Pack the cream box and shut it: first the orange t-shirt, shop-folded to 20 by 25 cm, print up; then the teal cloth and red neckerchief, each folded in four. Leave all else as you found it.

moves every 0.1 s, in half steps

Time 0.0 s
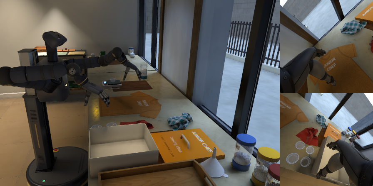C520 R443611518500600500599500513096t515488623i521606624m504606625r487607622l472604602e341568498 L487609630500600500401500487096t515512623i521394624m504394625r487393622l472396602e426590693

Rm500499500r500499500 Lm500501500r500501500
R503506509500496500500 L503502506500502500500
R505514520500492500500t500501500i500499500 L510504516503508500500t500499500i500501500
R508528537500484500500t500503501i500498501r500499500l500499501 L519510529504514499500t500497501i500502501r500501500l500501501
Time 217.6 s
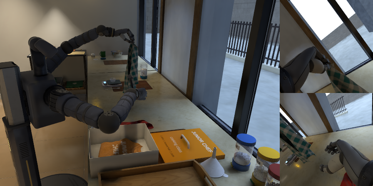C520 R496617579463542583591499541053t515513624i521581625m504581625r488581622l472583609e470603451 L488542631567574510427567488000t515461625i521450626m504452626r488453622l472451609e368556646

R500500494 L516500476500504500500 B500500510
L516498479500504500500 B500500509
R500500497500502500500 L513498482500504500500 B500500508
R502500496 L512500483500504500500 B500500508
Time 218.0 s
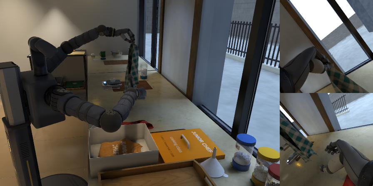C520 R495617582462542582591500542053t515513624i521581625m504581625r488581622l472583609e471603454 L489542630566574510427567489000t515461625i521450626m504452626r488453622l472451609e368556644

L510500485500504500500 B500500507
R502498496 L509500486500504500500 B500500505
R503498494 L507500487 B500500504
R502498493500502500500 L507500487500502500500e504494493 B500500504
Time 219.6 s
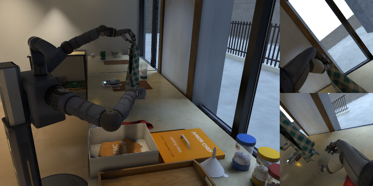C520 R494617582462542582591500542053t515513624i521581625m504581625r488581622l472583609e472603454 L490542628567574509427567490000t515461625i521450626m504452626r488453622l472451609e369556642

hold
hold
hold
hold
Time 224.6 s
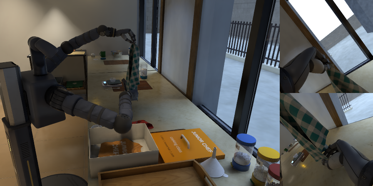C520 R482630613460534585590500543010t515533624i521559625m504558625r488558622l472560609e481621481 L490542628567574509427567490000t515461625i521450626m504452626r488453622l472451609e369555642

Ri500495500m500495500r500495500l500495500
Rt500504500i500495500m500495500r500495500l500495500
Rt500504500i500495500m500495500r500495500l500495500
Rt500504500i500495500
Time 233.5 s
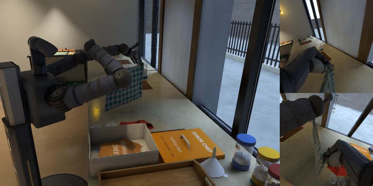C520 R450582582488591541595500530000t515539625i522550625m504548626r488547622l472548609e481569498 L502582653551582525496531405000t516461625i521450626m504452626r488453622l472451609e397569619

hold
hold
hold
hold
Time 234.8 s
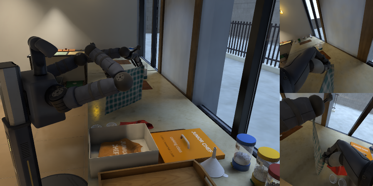C520 R451588581487591540595500530000t515539625i522550625m504548626r488547622l472548609e482572496 L504588653551582525496531405000t516461625i521450626m504452626r488453622l472451609e398572620

R502538496 L503538500e505532514
R499536499 L501538501
R499532501 L499532501500498500500
R490530507 L488528508499498501500
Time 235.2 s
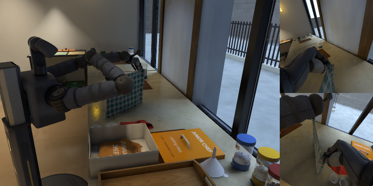C520 R451596581487591540595500530000t515539625i522550626m504548626r488547622l472548609e483576495 L504596653551583524497530405000t516461625i521450626m504452626r488453622l472451609e398577623

R478526515501500501500 L478526515499498501500
R468524522 L470524523499498501500
R467522523503500500500 L468524525497496503500
R468524522 L470524523
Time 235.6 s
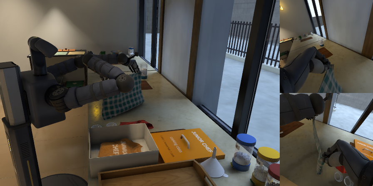C520 R445601585487590541595500530000t515539625i522550626m504548626r488547622l472548609e483576502 L498601657549584524498529404000t516461625i521450626m504452626r488453622l472451609e394578631

R474526519503500500500e496496537 L473524518497498503500
R474526519e496494534 L474524519496498504500
R474524519501500501500 L474524519
R473524518501500501500 L474524519496496501500
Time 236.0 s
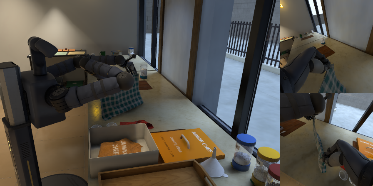C520 R439607590486589542595501530000t515539625i522550625m504548626r488547622l472548609e483576510 L492607661547585523499527404000t516461625i521450626m504452626r488453622l472451609e389580637

R473526518503500500500 L473526521496496501500
R474526519503500500500 L474526519497498503500
R474526519 L475526521497498503500e480504522
R474526519501500501500 L475526521497498503500
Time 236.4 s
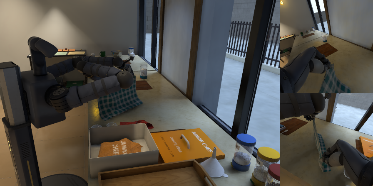C520 R433613594486589544595500530000t515539625i522550625m504548626r488547622l472548609e482576518 L486613666546586522501524403000t516461625i521450626m504452626r488453622l472451609e385582643

R476528518 L476526518497498503500
R476528518503500500500 L476528518494498503500
R476528518503500500500 L476526518494496503500
R474528516 L476528518
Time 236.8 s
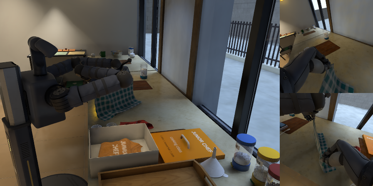C520 R428619598486588545595500530000t515539625i522550625m504548626r488547622l472548609e480579527 L481618669544588520502521402000t516461625i521450626m504452626r488453622l472451609e381584647

R477528516501500501500 L476528518497498503500
R476528518 L477528519496498501500
R477528516503500500500 L478528518496498501500
R478526515503500500500 L478528515496498501500e483504514
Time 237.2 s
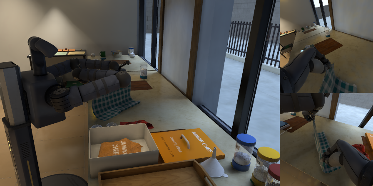C520 R423625601485587547595500530000t515539625i522550625m504548626r488547622l472548609e478581535 L476625673542589518504518402000t516461625i521450626m504452626r488453622l472451609e377587651

R480524514 L480524514497498503500e486504511
R484518510501500501500 L486516511499498501500e487508510
R490512507 L490514507499498501500e494506506
R494508503 L494506503
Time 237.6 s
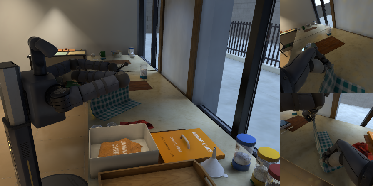C520 R420628604485587547595501530000t515539625i522550625m504548626r488547622l472548609e476584540 L473629675541589518505517402000t516461625i521450626m504452626r488453622l472451609e374588653

hold
L500498500
hold
hold
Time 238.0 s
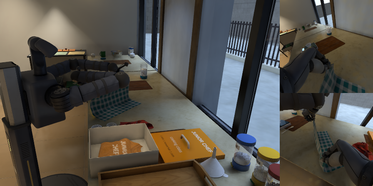C520 R420629603485587547595501530000t515539625i522550625m504548626r488547622l472548609e476584541 L473629675541589518505517402000t516461625i521450626m504452626r488453622l472451609e374588653

hold
hold
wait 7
R503504497 L503504497
R506508494 L507508493
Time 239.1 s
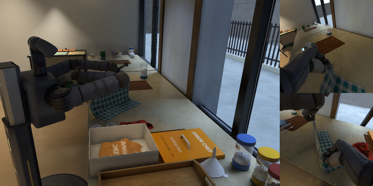C520 R421629603485587547595501530000t515539625i522550625m504548626r488547622l472548609e476584540 L473629675541589518505517402000t516461625i521450626m504452626r488453622l472451609e374588653

R510514490499500501500 L512514489501502501500
R514518486496500501500 L516518485
R516520485496500501500e512506478 L519522482501502501500
R516522485497500503500 L519524482
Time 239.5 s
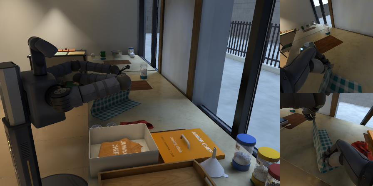C520 R423633600484588545595502530000t515539625i522550625m504548626r488547622l472548609e478586537 L477633672540590518503518402000t516461625i521450626m504452626r488453622l472451609e378591651

R517522483497500503500 L520524481504502502500
R517524483496500501500 L519522482
R517526483496500501500 L520524481503502503500
R517524483496500501500 L519524482
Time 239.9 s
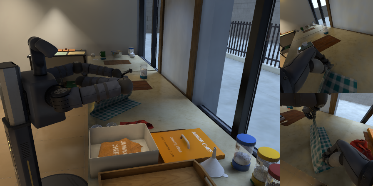C520 R427638597482589543595504530000t515539625i522550625m504548626r488547622l472548609e481589531 L481638668539590519501520402000t516461625i521450626m504452626r488453622l472451609e382594648

R517524483496500501500 L520524481501500501500
R516524482497498503500 L520526481503502500500
R516524485497498503500 L519526482504502502500e522506479
R517524483496500501500 L519524482e523510478
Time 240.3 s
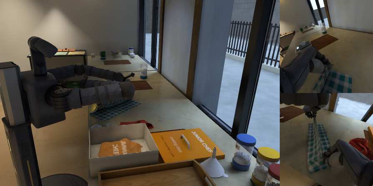C520 R431644593481590540595507531000t515539625i522550625m504548626r488547622l472548609e483593525 L485644664539590521500522403000t516461625i521450626m504452626r488453622l472451609e387596643

R516526485496500501500 L520522481501502501500e520510478
R516526485496500501500 L519526482501502501500e523516478
R516524485496500501500 L519524482503502503500
R516524485497500503500 L517526481
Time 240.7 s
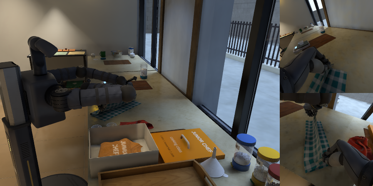C520 R434648590480590538595508531000t515539625i522550625m504548626r488547622l472548609e485596519 L489649661537590521499523403000t516461625i521450626m504452626r488453622l472451609e392599639

R516526482497500503500 L519526482503502500500
R517526483496500501500e505508470 L519526482503502500500e519532476
R516526485496500501500e503506475 L519524482504500502500e518542472
R516524485497500503500 L519526482503500503500e515542469
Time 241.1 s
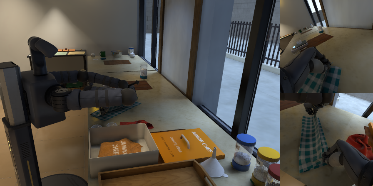C520 R438655587478591535595511530000t515539625i522550625m504548626r488547622l472548609e486598513 L494655656536590523498525403000t516461625i521450626m504452626r488453622l472451609e396606633

R516526485497500503500 L517526483501502501500e519536471
R516526485496500501500 L517526483501502501500e513532471
R514524486 L517524483503502500500
R513522488497500500500 L514522486
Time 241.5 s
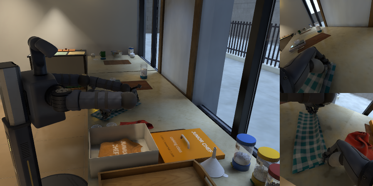C520 R441660583477592533595513530000t515539625i522550625m504548626r488547622l472548609e487601507 L497660653536590524496527404000t516461625i521450626m504452626r488453622l472451609e399612626

R510516490499500501500 L512518489503500500500
R507510493499500501500 L509512492
R502506496
hold
